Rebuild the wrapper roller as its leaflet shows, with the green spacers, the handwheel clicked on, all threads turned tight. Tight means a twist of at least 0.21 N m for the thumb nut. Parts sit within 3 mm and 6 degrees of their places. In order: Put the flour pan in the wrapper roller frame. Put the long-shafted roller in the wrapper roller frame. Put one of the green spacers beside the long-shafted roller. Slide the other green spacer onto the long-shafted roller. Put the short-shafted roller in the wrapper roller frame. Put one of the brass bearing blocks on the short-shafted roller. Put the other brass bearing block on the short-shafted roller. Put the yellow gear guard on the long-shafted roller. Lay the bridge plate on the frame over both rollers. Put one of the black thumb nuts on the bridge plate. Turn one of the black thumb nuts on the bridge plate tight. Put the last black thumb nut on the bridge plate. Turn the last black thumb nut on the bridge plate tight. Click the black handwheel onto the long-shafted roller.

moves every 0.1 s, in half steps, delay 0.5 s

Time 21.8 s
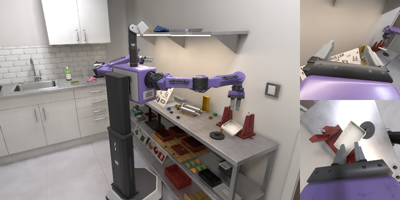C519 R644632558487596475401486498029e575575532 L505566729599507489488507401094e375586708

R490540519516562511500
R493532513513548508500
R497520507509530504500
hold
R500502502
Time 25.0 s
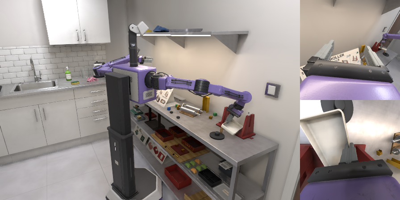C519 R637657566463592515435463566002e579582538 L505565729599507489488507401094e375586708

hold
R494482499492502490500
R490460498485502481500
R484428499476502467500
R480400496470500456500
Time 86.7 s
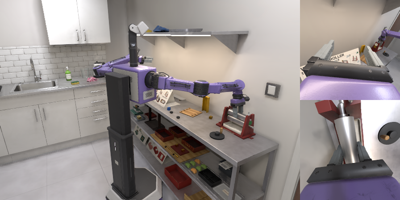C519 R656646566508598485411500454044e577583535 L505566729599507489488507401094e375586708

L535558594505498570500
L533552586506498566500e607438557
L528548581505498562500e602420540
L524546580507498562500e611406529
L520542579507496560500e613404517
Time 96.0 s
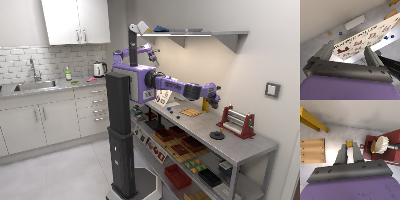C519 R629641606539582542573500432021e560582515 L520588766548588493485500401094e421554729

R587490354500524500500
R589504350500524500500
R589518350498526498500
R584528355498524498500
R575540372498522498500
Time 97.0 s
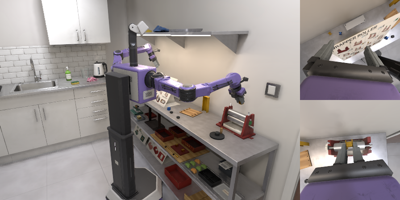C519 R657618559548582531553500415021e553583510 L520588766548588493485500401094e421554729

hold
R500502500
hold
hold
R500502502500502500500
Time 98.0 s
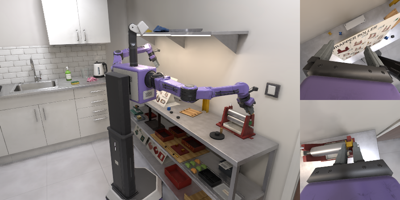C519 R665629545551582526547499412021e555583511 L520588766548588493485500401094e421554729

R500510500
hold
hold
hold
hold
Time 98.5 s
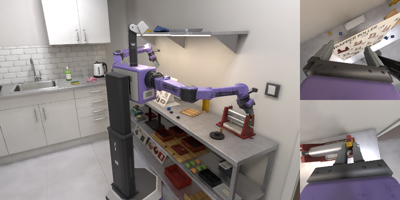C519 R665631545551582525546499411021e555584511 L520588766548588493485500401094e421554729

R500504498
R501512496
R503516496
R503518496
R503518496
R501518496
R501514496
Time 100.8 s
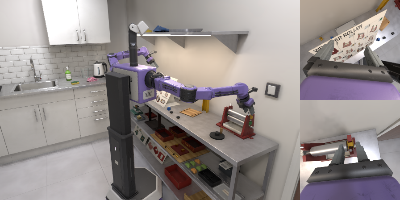C519 R663628546551582526546500411037e554584510 L516591748561578486478500402094e404561727

R366460574502506502500
R366460572502506502500e446494484
R373462570
R382466563500504502500
R405472551
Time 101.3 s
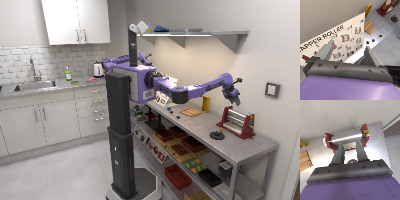C519 R642617557553582524543499410037e540584504 L511593729573565478471500404094e391573722

R427480539
R455488524502502502500
hold
hold
hold
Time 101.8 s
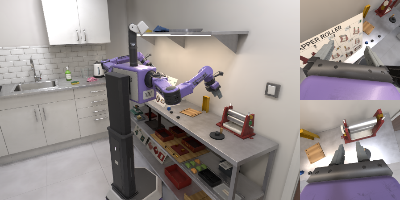C519 R616608571554581523539499408037e530583501 L511593728573564477470500404094e390573722

R500500502
hold
hold
L503496494500502498500
L514484482498506491500
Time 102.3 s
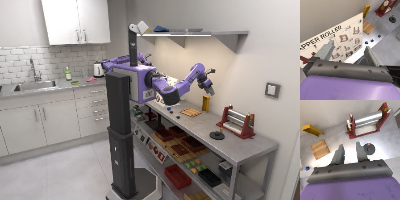C519 R607606576553582522538500408037e528583500 L511593728573564477470500404094e390573722

L527468462493510484500
L543448443488516475500
L557426423484520464500
L570404407480520455500
L576386400475518448500
L580374399472512444500e540460514
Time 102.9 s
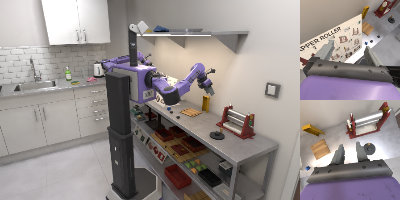C519 R607606577553582522538500408037e529583500 L512592727574563476469500405094e391573722

L583372408468504445500e546454513
L586376423467492449500e551448512
L588394441467478457500e557448511
L589424462469466472500e562446508
L585466479474456489500
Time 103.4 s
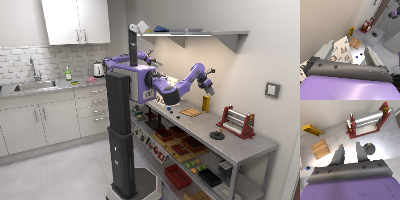C519 R607606577553582522538500408037e529583500 L524575711583538459457498410094e395568724

L577512490480450508500e567450502
L564558494489448528500e567452498
L544600492495450548500e568454497
L519636485502456565500e567456492
L492658476508464577500e563458490
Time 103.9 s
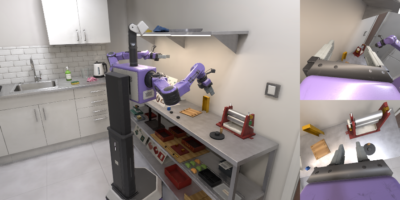C519 R607606577553582522538500408037e529583500 L542554697593503463464491407094e406558727

L466666467513474584500e559460487
L442660461515484584500e556462484
L427642458513492582500e550466483
L422620459511498573500e544472484
L425594464509500563500e537478487
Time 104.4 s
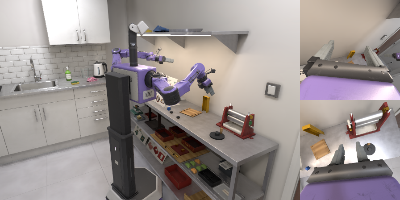C519 R607606577553582522538500408037e529583500 L552565695598520492496481402094e419548726

L438568470507502548500e529484489
L457542480504502533500
L478522490
hold
hold
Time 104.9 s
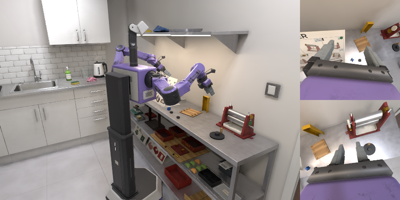C519 R607606577553582522538500408037e529583500 L541597688571570507516495401094e429542724

hold
hold
B500500499
B500500495
B500500489
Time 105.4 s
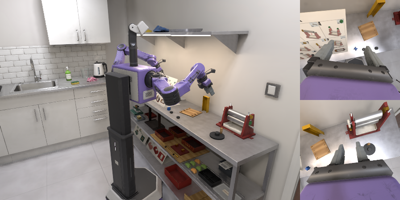C519 R607606577553582522538500408037e529583500 L534604685557582509515500401094e433540722

B500500482
B500500476
R498500498 L500500498 B500500470
B500500465
R498500498 B500500459
B500500454
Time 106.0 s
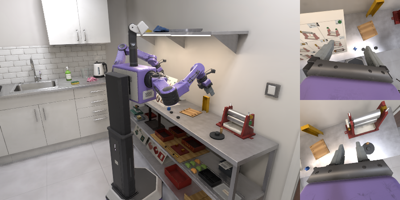C519 R606606574554582521536500407037e527583499 L536604683557582507513500401094e435540723

R500500498 B500500449
L500500498 B500500445
R500500498 B500500441
B500500436
B500500432
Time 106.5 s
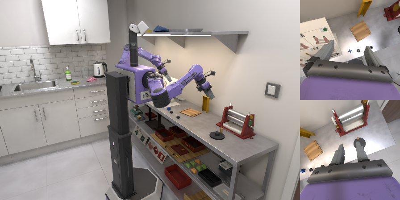C519 R601606555556582514524500403037e514584492 L545604673557582500500500400094e449540725

B500500428
B500500426
B500500423
L500498500500502500500 B500500420
R497500499 B500500418
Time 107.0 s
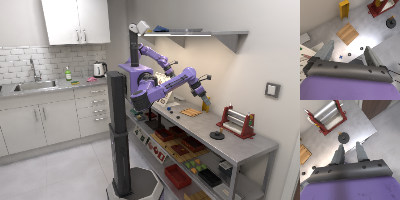C519 R586606525558582501502500400037e488584483 L558604652556582487478500402094e475540724

B500500416
L499500498 B500500415
B500500414
B500500414
B500500414
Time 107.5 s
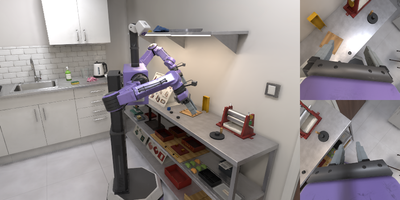C519 R558606492555582485473500404037e453584480 L567604622550582472451500413094e508540715

B500500414
B500500415
B500500417
B500500419
B500500420
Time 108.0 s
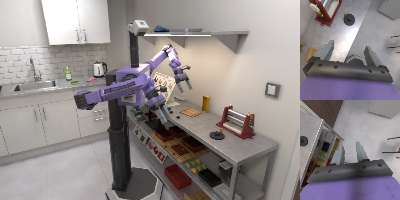C519 R517606466548582468444500417037e414584489 L567604586538582457425500433094e540540694

B500500423
B500500426
B500500430
R502500501 L501500503 B500500433
B500500437
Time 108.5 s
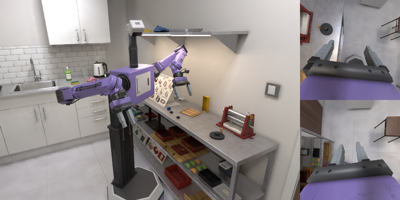C519 R471606456536582455421500438037e380584509 L556604554523582448408500460094e564540665

B500500441
B500500446
B500500451
R502498500 B500500456
B500500462
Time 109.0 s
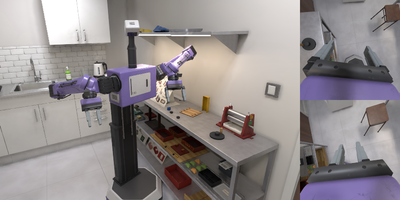C519 R431606458522582447408500462037e357584534 L539604530508582443401500486094e576540634

B500500467
B500500473
R502500500 L502500502500498500500 B500500478
B500500484
B500500490
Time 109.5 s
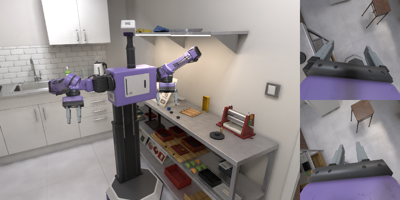C519 R404606466512582444402500480037e345584556 L524604517497582443400500505094e580540611

R502500500
L502500500 B494500500
B482500501
B469500500
B458500500
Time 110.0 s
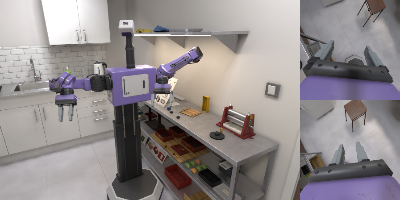C519 R392606471507582443401500488037e341584567 L516604512493582443401500512094e580540599

B448500500
B441500501
B438500500
B437500500
B438500500
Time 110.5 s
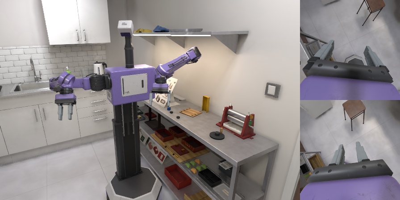C519 R389606479506582443401500489037e337584574 L512604519493582444401500513094e577540605

B443500500
B451500500
B461500500
B472500500
B485500500
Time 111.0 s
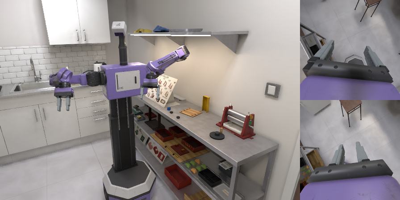C519 R373606508507582443401500489037e323584602 L497604549493582443401500513094e563540632

B495500502
B500500507
B501500516
B501500525
R502498502 L500498504 B500500533
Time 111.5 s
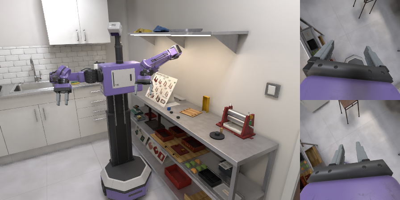C519 R363605529507582443401500489037e312584624 L487603569493582443401500513094e551540654

L502498504 B500500541
B500500548
B500500555
L502500500 B500500561
R502500500 B500500567
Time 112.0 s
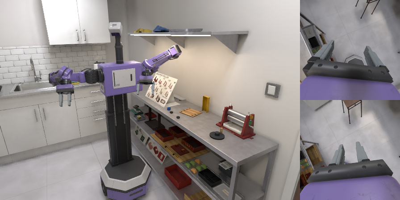C519 R371606524510582443401500483037e313584619 L492604571496582443400500507094e551540660

R502498502 B500500571
B500500575
R502498500500498500500 L501500502 B500500578
R502500501 B500500581
B500500583
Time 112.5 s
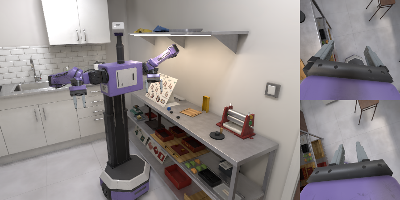C519 R400606515521582447407500464037e323584598 L509604586507582443401500487094e549540683

B500500584
B500500583
B500500582
B500500580
B500500577
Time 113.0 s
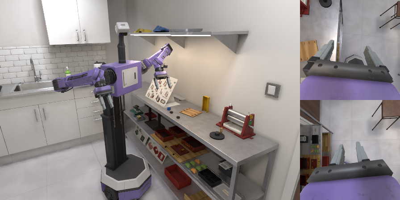C519 R444606512536582455422500438037e346584570 L528604612523582448409500459094e538540716

B500500573
B500500568
L499500498 B500500563
B500500557
R499500498 B500500551
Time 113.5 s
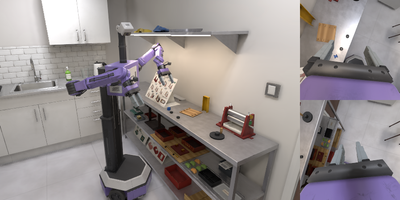C519 R484606522547582467442500419037e378584548 L538604641537582456424500435094e517540747

B500500544
B500500536
R497500499 B500500528
B500500520
L501500497 B500500511
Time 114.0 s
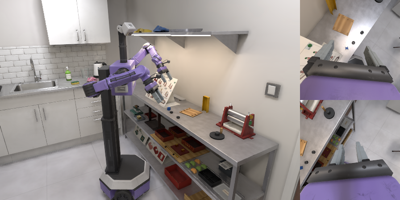C519 R520606541554582481466500406037e408584539 L539604670547582468444500417094e493540765

R498500496500502500500
hold
R499500498
hold
hold
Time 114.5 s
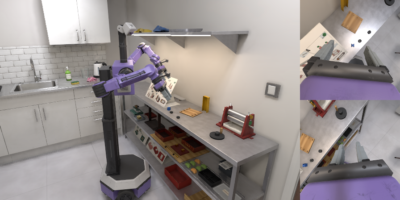C519 R532606552556582487477500403037e424584537 L538604682551582473453500412094e479540772

B500500500
B500500506
B500500515
B500500520
B500500513
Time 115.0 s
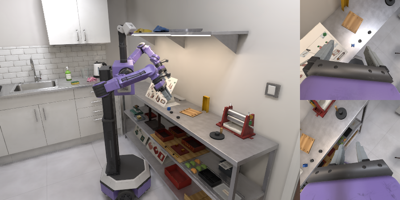C519 R532606552556582486476500403037e424584537 L538604682551582473454500411094e479540772

hold
R499500498
hold
hold
hold
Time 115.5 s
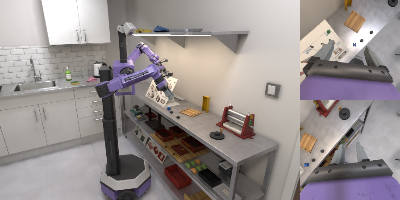C519 R537606556556582489480500402037e429584537 L537604686552582476457500410094e475540774

hold
E507500
E529500
E562500
E592500
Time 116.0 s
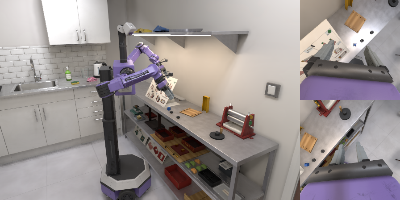C519 R537606556556582489480500402037e429584537 L537604686552582476457500410094e474540774

E609500
E605500
E582500
hold
hold
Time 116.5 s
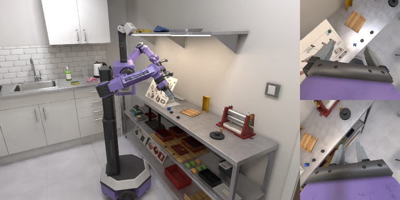C519 R537606556556582489480500402037e429584537 L537604686552582476457500410094e474540774

hold
hold
hold
hold
hold
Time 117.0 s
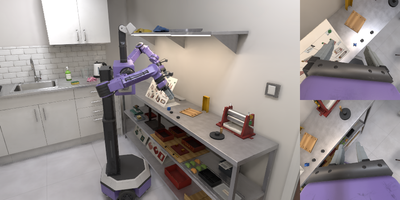C519 R537606556556582489480500402037e429584537 L537604686552582476457500410094e474540774

L493496521500502500495
L488492548500504500485
L478486585500506500500
L467482614500508500489
L461478635500508500500
L456476646500510500489
L456476650500510500500
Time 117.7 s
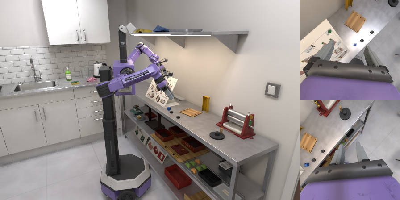C519 R537606556556582489480500402037e429584537 L537604687552582475457500410089e474540775

L455476652500512500489
L455476654500512502500
L454478656502512502493
L452482655502512502500
L452486657502512502500
